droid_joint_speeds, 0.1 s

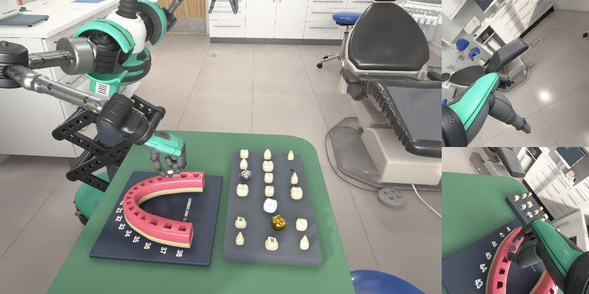R joints 85 121 -78 106 128 -54 -53, 378 -538 74, 0 0 -100, 90 44 0, 12, tips 15 28 125, 15 65 126, 6 44 74, -10 40 66, -22 39 59. L joints 8 75 60 118 87 -105 16, 408 435 279, 0 0 -100, -100 0 0, 96, tips 15 12 123, 21 -106 124, 4 -106 125, -13 -107 122, -28 -104 102. Torso joints 115. Base. Camera 584 -1186 584, -10 83 -55, 99 11 -1

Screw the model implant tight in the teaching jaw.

[0.12, -0.65, 0.08, -0.80, 0.18, -1.32, -1.62, 0.88, 0.000, 0.000, 0.000, 0.000, 0.000, 0.000, 0.000, 0.000, 0.000, 0.000, 0.000, 0.000, 0.000, 0.000, 0.000, 0.00, -0.01, 0.01, 0.00, 0.00, -0.01, 0.00, 0.00, 0.000, 0.000, 0.000, 0.000, 0.000, 0.000, 0.000, 0.000, 0.000, 0.000, 0.000, 0.000, 0.000, 0.000, 0.000, 0.000, 0.000, 0.000, 0.00]
